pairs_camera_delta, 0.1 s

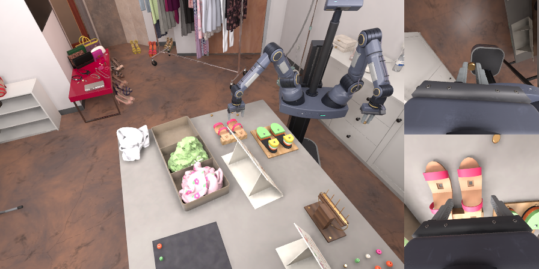R 241 -126 1680, 6 70 71, 95 -26 17, 90. L 1003 -81 1438, 7 70 71, -97 -11 20, 18. Base. Camera 1241, -7 -70 -71

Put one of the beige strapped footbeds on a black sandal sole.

R: position x=+1 y=+5 z=+5 grip=-3 | L: position x=+0 y=+0 z=+0 rotation rx=+0.0 ry=-0.1 rz=+0.1 grip=-18 | base forward=+0 left=+0 turn_left=+0.0
